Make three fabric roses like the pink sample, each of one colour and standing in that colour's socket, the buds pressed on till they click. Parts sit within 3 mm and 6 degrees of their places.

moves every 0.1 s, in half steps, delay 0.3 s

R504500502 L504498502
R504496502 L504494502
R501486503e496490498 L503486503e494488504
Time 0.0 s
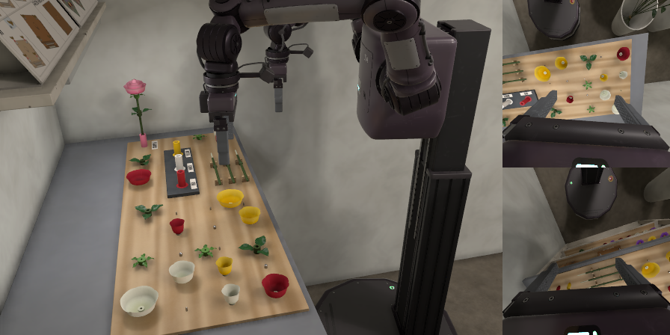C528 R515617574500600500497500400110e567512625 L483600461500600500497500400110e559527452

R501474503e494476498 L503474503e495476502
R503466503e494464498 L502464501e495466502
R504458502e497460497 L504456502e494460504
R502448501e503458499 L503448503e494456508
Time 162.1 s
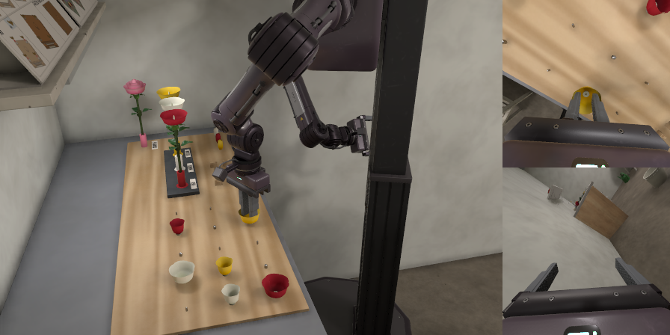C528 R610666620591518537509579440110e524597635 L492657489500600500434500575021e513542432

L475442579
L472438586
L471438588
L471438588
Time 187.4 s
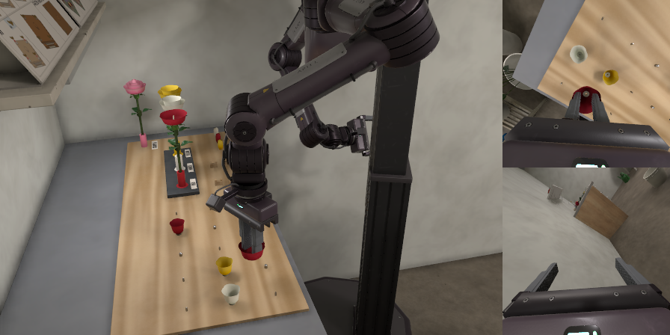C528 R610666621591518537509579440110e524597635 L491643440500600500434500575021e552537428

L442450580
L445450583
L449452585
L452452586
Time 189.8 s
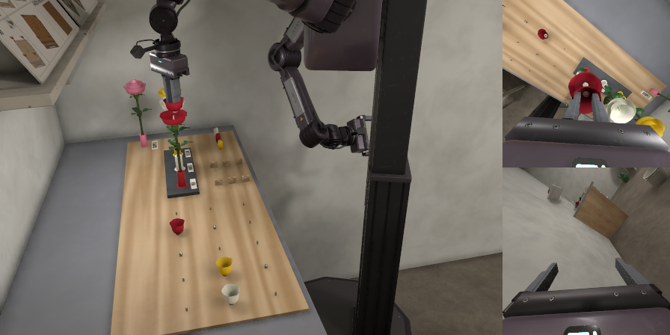C528 R610666621591518537509579440110e524597635 L445601536500600500434500575021e476508473

hold
hold
L503500499
hold
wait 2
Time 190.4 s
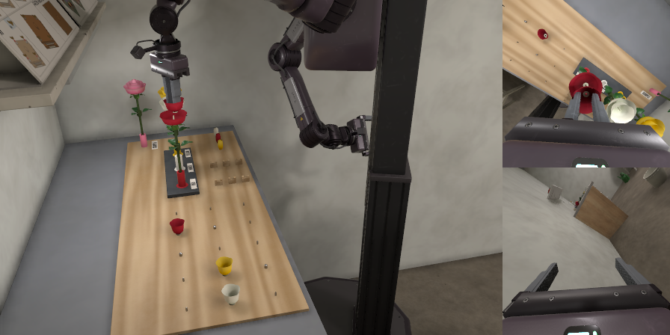C528 R610666621591518537509579440110e524597635 L445601536500600500434500575021e476508472

L501498498
L498500495
L497502492
L497504492
L500506496
L503508499
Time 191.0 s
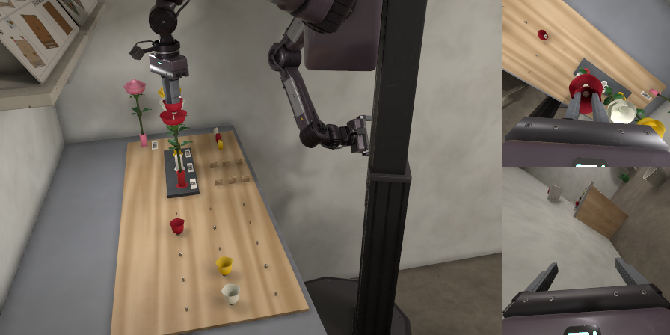C528 R610666621591518537509579440110e524597635 L444602535500600500434500575021e476508472

L502510501
L502510501
L502508501
L504508502
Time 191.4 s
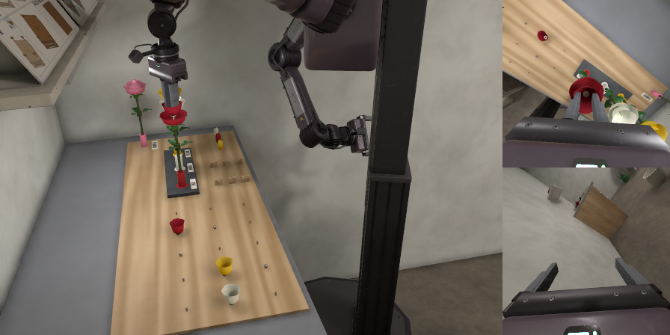C528 R610666621591518537509579440110e524597635 L443604534500600500434500575021e475509472

L504510502
L504510502
L502510501
L503508499
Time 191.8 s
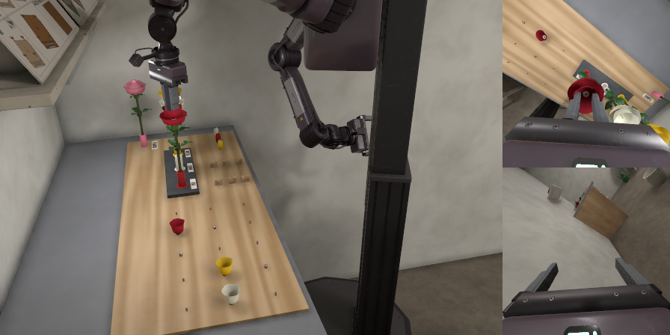C528 R610666621591518537509579440110e524597635 L443606534500600500434500575021e475510472

hold
hold
hold
hold
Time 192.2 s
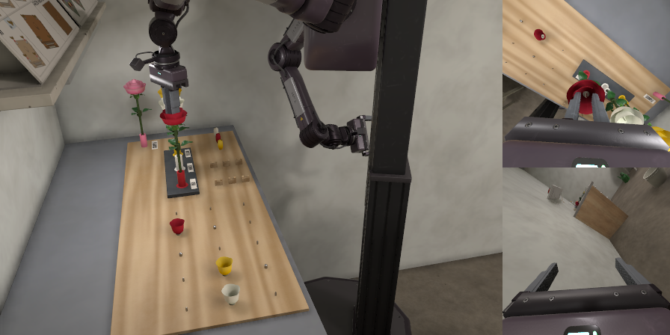C528 R610666621591518537509579440110e524597635 L443608534500600500434500575021e474511472

L502498501500500500490
hold
hold
hold
hold
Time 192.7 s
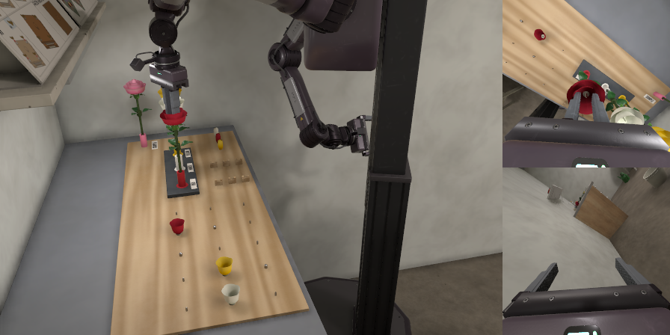C528 R610666621591518537509579440110e524597635 L443608534500600500434500575021e474511472

L503500499500500500496
L503496499
L502484501
L504472502500500500490
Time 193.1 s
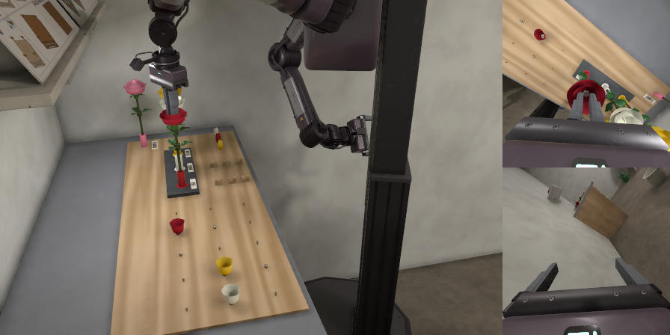C528 R610666621591518537509579440110e524597635 L443608534500600500434500575010e474511472

L505466498
L508466486
L516476463e522486468
L524486438
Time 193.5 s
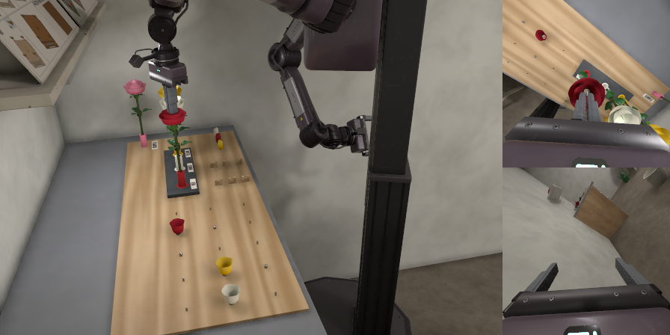C528 R610666621591518537509579440110e524597635 L443604534500600500434500575000e475509471

L533498416
L536512405
L536526405
L537536409
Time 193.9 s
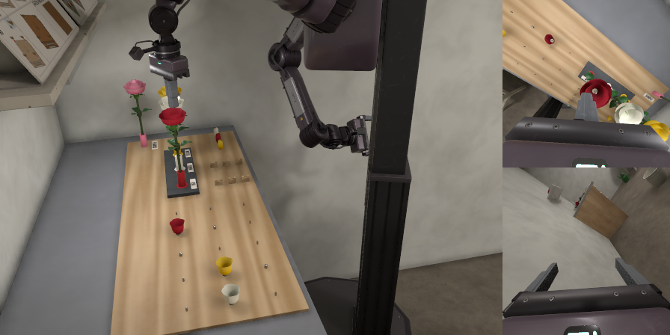C528 R610666621591518537509579439110e525597635 L448600522500600500434500575000e483509460

L535542413
L534544415e562546442
L533546416e567554446
L534548419e572570448
